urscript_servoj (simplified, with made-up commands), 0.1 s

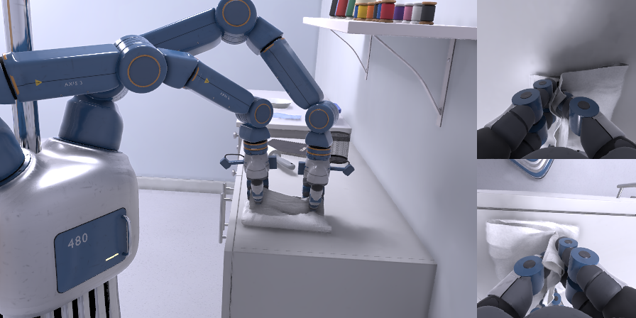R joints -59 92 1 44 -14 55 -53, 333 393 898, 6 11 -99, -51 86 6, 0, tips 0 -7 117, 17 8 119, -17 8 120. L joints 38 46 7 86 -33 42 110, 457 458 891, 0 0 -100, 50 -86 0, 0, tips 0 6 117, 16 -9 120, -17 -8 120. Torso joints 246. Camera 891 -589 1336, -51 81 -29, 84 55 5
right: servoj([-1.0253, 1.6132, 0.0236, 0.7671, -0.2422, 0.9557, -0.9254])
right: rq_move(255)
right: set_thumb([0.000, -0.007, 0.117])
right: set_index([0.017, 0.008, 0.119])
right: set_middle([-0.017, 0.008, 0.120])
left: servoj([0.6716, 0.7975, 0.1153, 1.5001, -0.5744, 0.7301, 1.9121])
left: rq_move(255)
left: set_thumb([0.000, 0.006, 0.117])
left: set_index([0.016, -0.009, 0.120])
left: set_middle([-0.017, -0.008, 0.120])
set_torso([0.246])

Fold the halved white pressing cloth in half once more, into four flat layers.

right: servoj([-1.0281, 1.6188, 0.0237, 0.7609, -0.2421, 0.9556, -0.9235])
right: rq_move(221)
right: set_thumb([0.000, -0.021, 0.116])
right: set_index([0.015, 0.023, 0.118])
right: set_middle([-0.015, 0.022, 0.119])
left: servoj([0.6757, 0.7984, 0.1155, 1.4968, -0.5734, 0.7304, 1.9070])
left: rq_move(216)
left: set_thumb([0.000, 0.023, 0.117])
left: set_index([0.015, -0.023, 0.118])
left: set_middle([-0.015, -0.023, 0.119])
